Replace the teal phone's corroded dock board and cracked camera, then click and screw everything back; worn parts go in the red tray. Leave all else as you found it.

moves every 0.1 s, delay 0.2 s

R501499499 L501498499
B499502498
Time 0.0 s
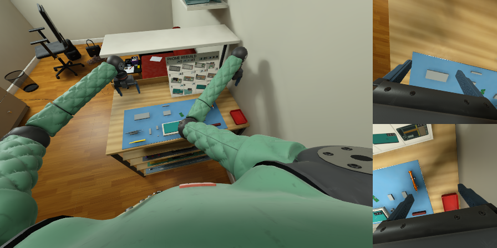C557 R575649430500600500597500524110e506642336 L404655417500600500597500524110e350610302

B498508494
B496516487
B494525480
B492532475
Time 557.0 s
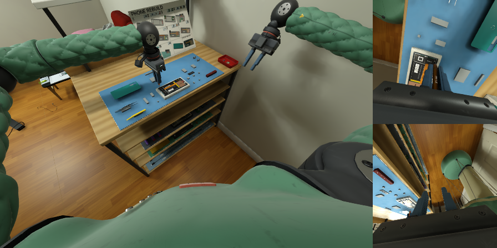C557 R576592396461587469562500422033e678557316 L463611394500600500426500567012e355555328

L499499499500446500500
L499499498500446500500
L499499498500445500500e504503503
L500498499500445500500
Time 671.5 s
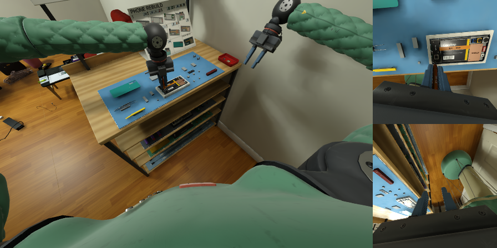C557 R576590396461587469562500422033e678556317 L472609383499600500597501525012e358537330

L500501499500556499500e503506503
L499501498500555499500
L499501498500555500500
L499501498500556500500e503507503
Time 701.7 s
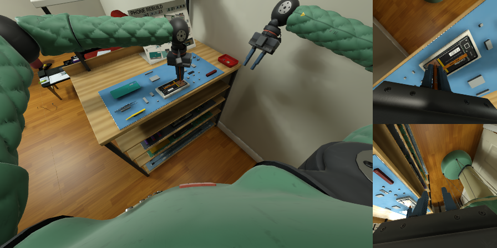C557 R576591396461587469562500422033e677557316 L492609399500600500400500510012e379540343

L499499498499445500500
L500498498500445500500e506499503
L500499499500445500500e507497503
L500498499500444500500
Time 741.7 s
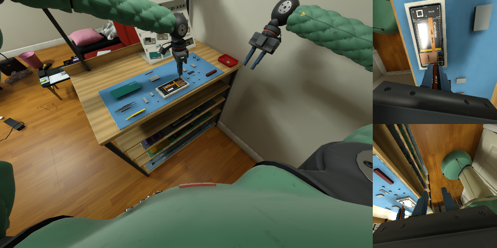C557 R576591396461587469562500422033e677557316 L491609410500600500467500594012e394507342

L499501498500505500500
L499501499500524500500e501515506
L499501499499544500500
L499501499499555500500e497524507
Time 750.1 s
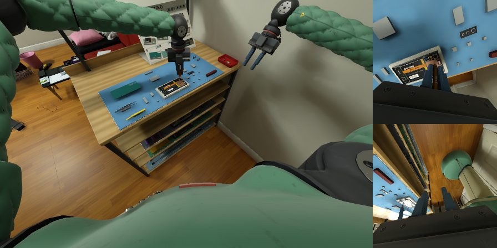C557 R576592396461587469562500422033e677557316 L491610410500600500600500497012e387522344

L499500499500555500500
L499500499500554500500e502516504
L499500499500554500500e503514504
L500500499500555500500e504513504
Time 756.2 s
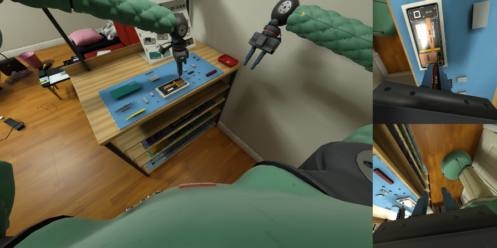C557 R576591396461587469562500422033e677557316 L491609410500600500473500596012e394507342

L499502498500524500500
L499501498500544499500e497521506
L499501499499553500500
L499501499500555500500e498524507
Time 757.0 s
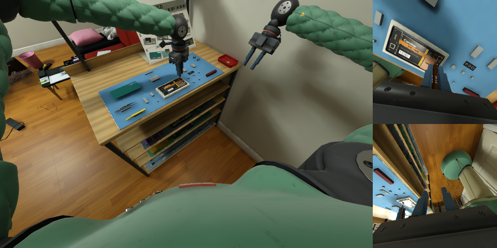C557 R576592396461587469562500422033e677557316 L491610410500600500563500577012e390516343

L499501499500555500500e501519505
L499501499500555500500
L500501499500556500500e503516505
L500501499500556500500
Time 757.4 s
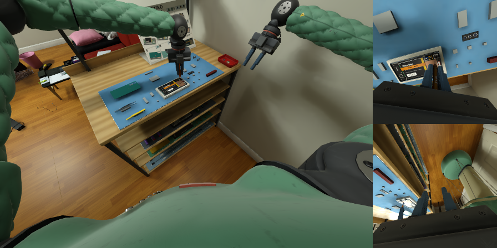C557 R576592396461587469562500422033e677557316 L491610410500600500600500508012e388522344

L500501499500556500500e504515505
L499501499500556500500
L499501499500555500500e502517504
L499501499500556500500
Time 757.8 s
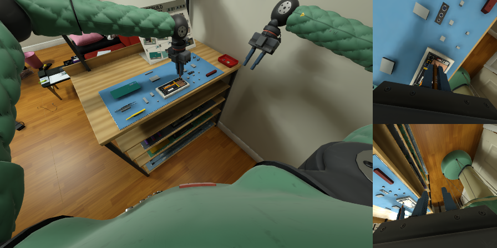C557 R576592396461587469562500422033e677557316 L492610410500600500573500432012e387526344

L499501499500556500500e502513503
L499501499500555499500
L500501499500555499500e504513504
L500501499501555500500
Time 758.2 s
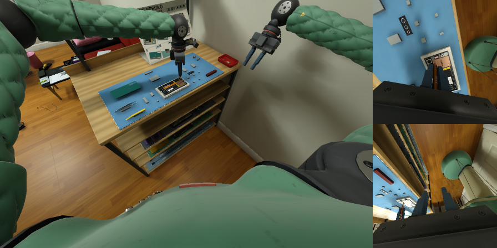C557 R576591396461587469562500422033e677557316 L491610410499600500500500400012e385530345

L500501498501555500500e503512503
L500501498500555500500
L500501499500556500500e503513503
L500501499500555499500
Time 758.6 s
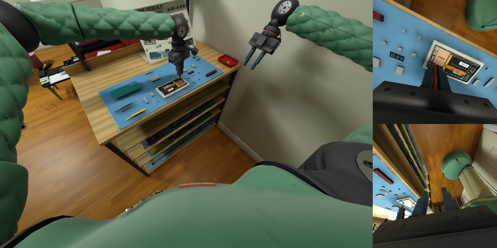C557 R576592396461587469562500422033e677557316 L492610410500600501428500431012e385533345

L499501499500555499500e503511503
L499500498500556500500
L500500498500555500500e504511503
L500500498500553500500
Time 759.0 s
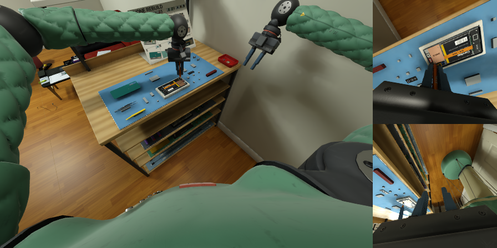C557 R576592396461587469562500422033e677557316 L492610410500600500400500507012e384536345

L500500498500540500500e505509503
L499500498500524500500
L499500499500512500500
hold
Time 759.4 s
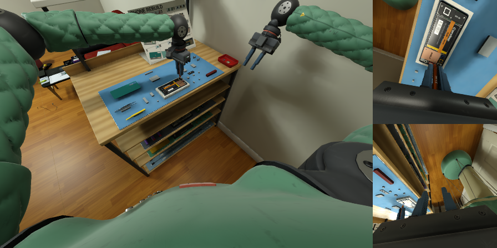C557 R576592396461587469562500422033e677557316 L492610410500600500429499571012e384538345

hold
L500499498500496500500
L500497498500489500500
L500497499500472500500e505499502
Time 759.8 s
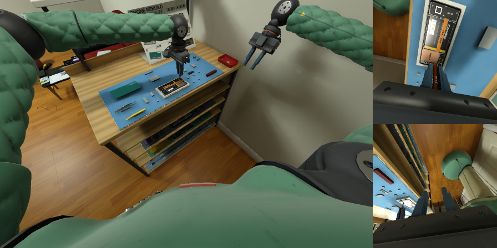C557 R576591396461587469562500422033e677557316 L491610410500600500437500578012e383539345

L499497499500455499500
L499498499500448500500e507498503
L499498499500445500500
L500498499501446500500e507498503
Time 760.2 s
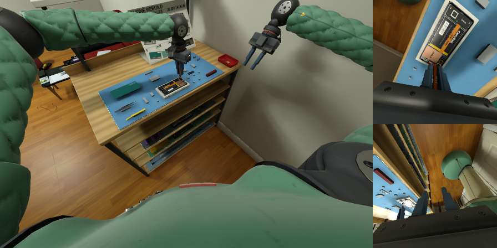C557 R576592396461587469562500422033e677557316 L492610410500600500412500547012e383537345

L499499499501445500500e507498503
L499498499500445500500e506496502
L499498498500446500500
L500498499500446500500e508497503
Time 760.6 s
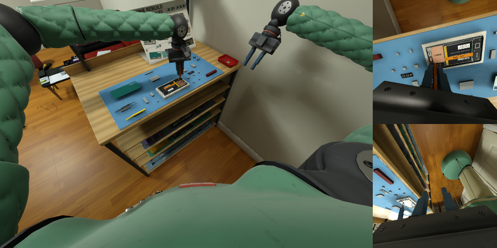C557 R576592396461587469562500422033e677557316 L492610410500600501406500467012e384535345

L500498499500445500500
L499498499500446500500e508496503
L499499498500445500500
L499498499501445500500e506497502
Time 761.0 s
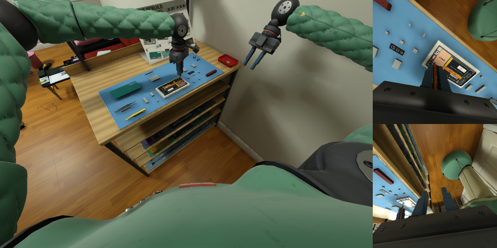C557 R576591396461587469562500422033e677557316 L492610410499600500459500409012e385531345

L499498499501445500500e507495502
L499498499500445499500
L499499498500445499500e508496503
L499499499500445500500
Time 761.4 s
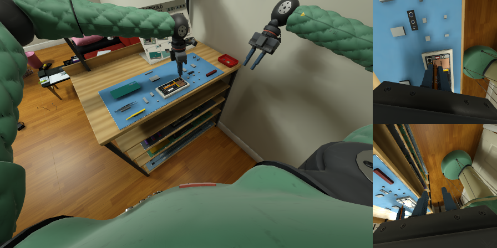C557 R576592396461587469562499422033e677557316 L492610410499600501539501408012e386528344

L499497499500446500500e510494503
L499499498500445500500
L500498498501445500500e509493502
L500498499501446500500e510492502
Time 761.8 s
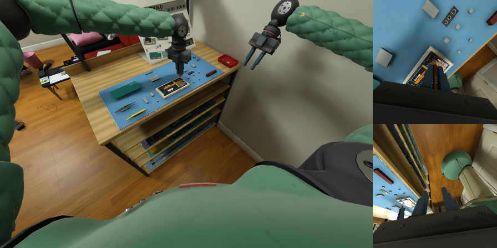C557 R576592396461587469562500422033e677557316 L491610410499600500594501465012e387524344

L499498499500446499500
L499499498500446499500e509494502
L499498499500446500500
L500497499500446500500e512490502
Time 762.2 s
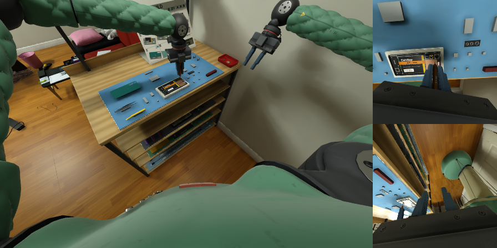C557 R576591396461587469562500422033e677557316 L491610410500600500589500546012e389519344

L499499498500445500500
L500498499501445500500e512490502
L500499499501448500500
L500498499500464500500e511494502
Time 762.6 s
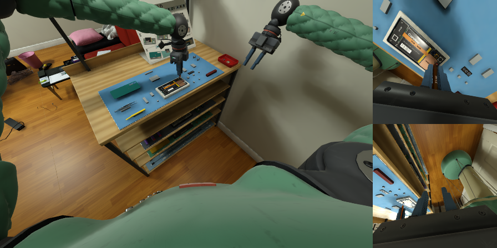C557 R576591396461587469562500422033e677557316 L491610410500600500528500596012e391512343

L499498498500482500500
L499498499
hold
hold
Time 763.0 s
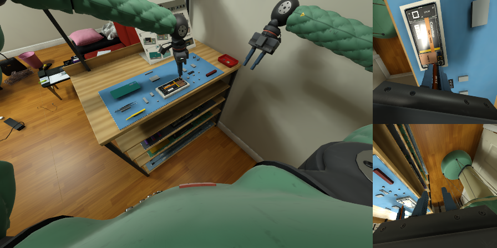C557 R576592396461587469562500422033e677557316 L492610410500600500474500596012e394507342

hold
L499500498
L499502498500505500500
L499501499500524500500
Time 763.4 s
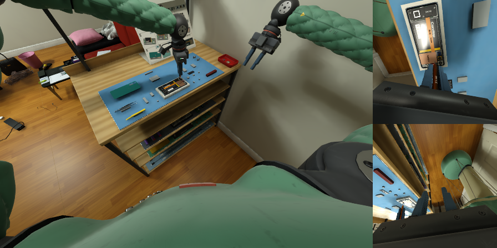C557 R576592396461587469562500422033e677557316 L491610410500600500473500596012e394507342

L499501499500544500500e498520506
L499501499500553499500
L500501499500554499500e497523506
L500501499500556500500
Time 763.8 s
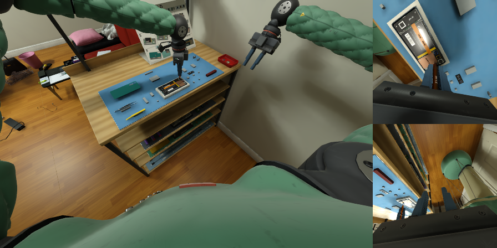C557 R576592396461587469562500422033e677557316 L491610410500600500517500599012e392511343

L500501499500555500500e500521506
L500501499500556500500
L499501498500554500500e500519505
L499501498499555500500
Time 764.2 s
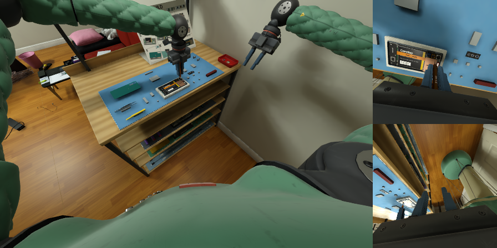C557 R576592396461587469562500422033e677557316 L491610410500600500583500555012e390517344

L499501499499555500500e502518505
L499501499500556500500
L500501499500555500500e503517505
L500501499500555500500
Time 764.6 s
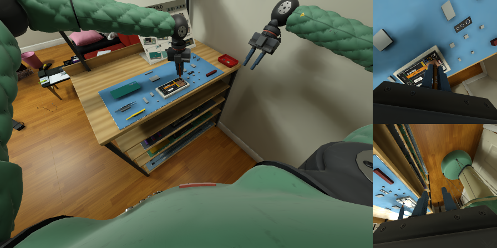C557 R576592396461587469562500422033e677557316 L491610410499600500597500476012e388523344

L500501499500556500500e502516504
L499501499500555500500
L499501499500555500500e503514504
L499501499500555500500
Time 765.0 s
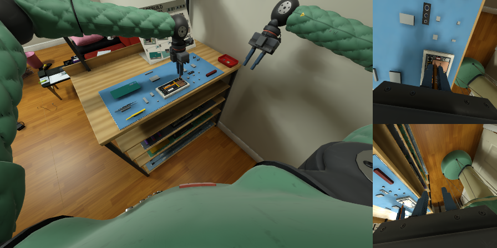C557 R576592396461587469562500422033e677557316 L491610410499600500549501413012e386527345

L500501499500554500500e502514503
L500501499500556500500e503512503
L500501499500555500500
L500501499500556499500e503512503
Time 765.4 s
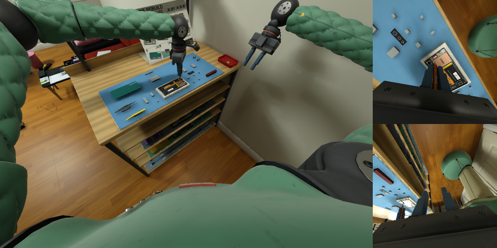C557 R576592396461587469562500422033e677557316 L491610410499600500470500404012e385531345

L500501499500556499500
L500501498500555500500
L500501498500555500500e503512503
L500501498500556499500
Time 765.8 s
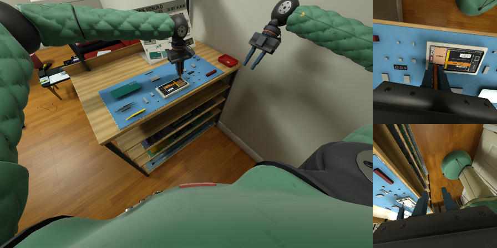C557 R576591396461587469562500422033e677557316 L492610410499600500410500457012e385534345

L500501498500554499500e504510503
L500500498500555500500
L500501499500553500500e506511504
L500500499499540500500
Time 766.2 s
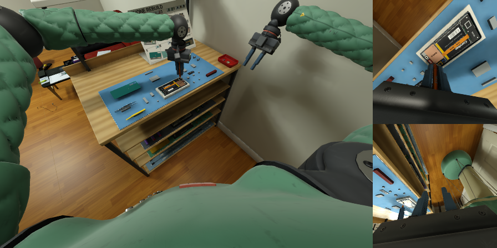C557 R576592396461587469562500422033e677557316 L492610410500600501407500536012e384537345

L500500498500524499500
L500500498500511499500
hold
hold
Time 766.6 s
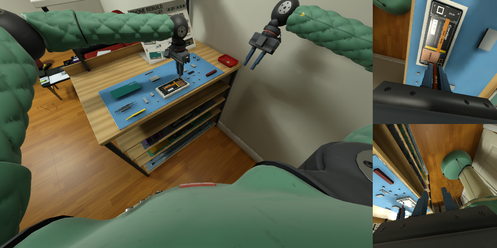C557 R576592396461587469562500422033e677557316 L491610410500600501436500577012e383539345

L500499498500496500500
L500497498500489500500
L500497499500472500500e505499502
L499497499500455500500
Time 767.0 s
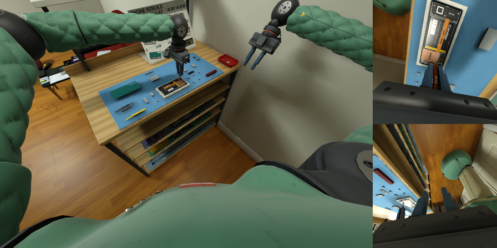C557 R576592396461587469562500422033e677557316 L492610410500600500434500575012e383539345

L499498499500447500500e507497503
L499499499500446500500
L500498499501446500500e507498503
L500498499501446500500e508496503
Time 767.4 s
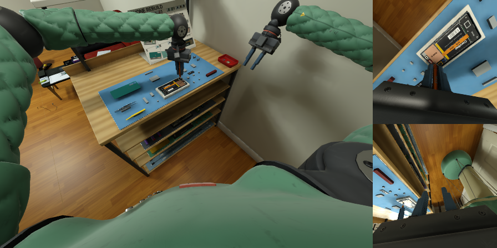C557 R576592396461587469562500422033e677557316 L492610410500600500402500517012e384537345

L499497499500445500500
L499499498500446500500e507499503
L499499499500445500500
L499498499500445500500e508496503
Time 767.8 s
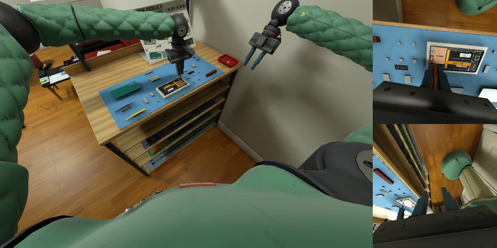C557 R576592396461587469562500422033e677557316 L492610410500600500419500441012e384534345

L499498499500445500500
L500498499500446500500e508497503
L499499498500445500500e508497503
L499498499500446500500e507495502
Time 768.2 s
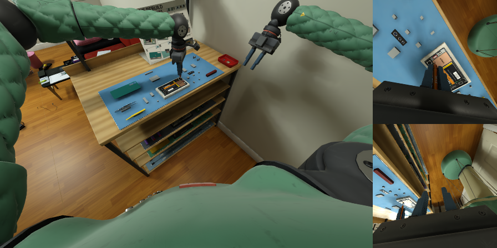C557 R576592396461587469562500422033e677557316 L492610410499600500489500401012e385531345

L499498499500446499500
L499498499500446500500e509495503
L499499498500445500500
L500498498501445500500e508493502
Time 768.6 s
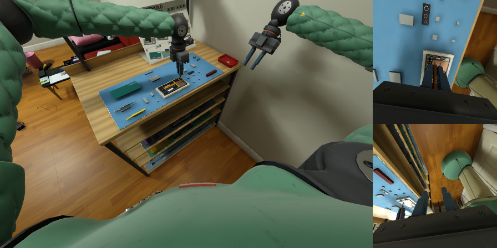C557 R576592396461587469562500422033e677557316 L491610410500600500565500424012e386527344

L499499498500445500500
L499497499500446500500e509493502
L499498499500446500500
L500498499501447500500e510492502
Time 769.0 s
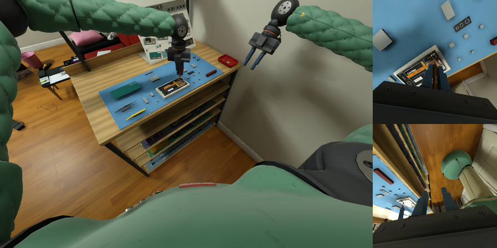C557 R576592396461587469562500422033e677557316 L491610410500600500600500497012e387523344

L500499499501445500500
L499498498500445500500e511491502
L499498498500445499500
L499498499500446500500e512490502
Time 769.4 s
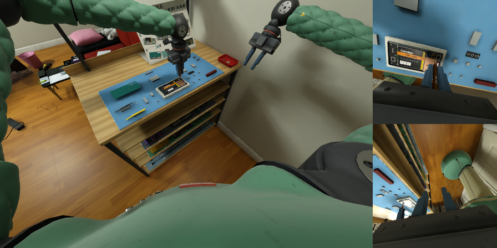C557 R576592396461587469562500422033e677557316 L492610410499600500571500570012e390517343

L500498499500446500500
L500498499501448500500e514490502
L500499499501464500500
L499498499500481500500
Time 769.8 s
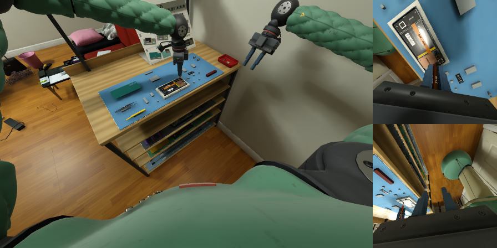C557 R576592396461587469562500422033e677557316 L492610410500600500498500600012e393511343

hold
L498498499500498500500
hold
hold
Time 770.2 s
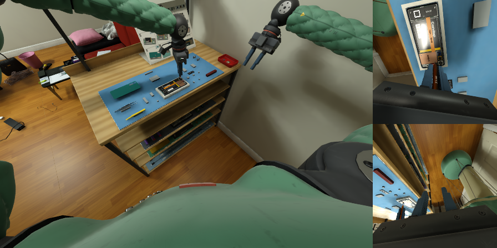C557 R576592396461587469562500422033e677557316 L491610410500600500472500596012e394508342

L500501498500501500500
L500503498500506500500
L500502499500524500500e501514505
L499502499500544499500
